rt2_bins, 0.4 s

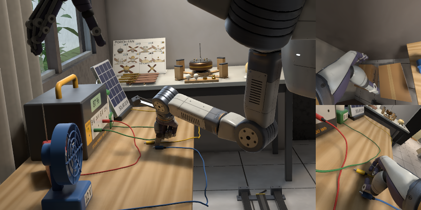R 176 -696 -1, 17 -12 -98, -60 -80 0, 13, tips 18 27 106, 17 67 108, 6 44 74, -10 40 66, -21 39 59. L 610 -122 437, 0 0 -100, -100 0 0, 96, tips 15 12 123, 21 -106 124, 4 -106 125, -13 -107 122, -28 -104 102. Base. Camera 815 651 502, -42 -88 -23, -89 45 -7

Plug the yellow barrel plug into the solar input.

0 128 128 137 120 118 127 219 128 128 128 128 128 128 128 128 128 128 128 128 128 128 128 128 128 128 128 128 128 0 128 128 128 128 128 128 128 128 128 128 128 128 128 128 128 128 128 128
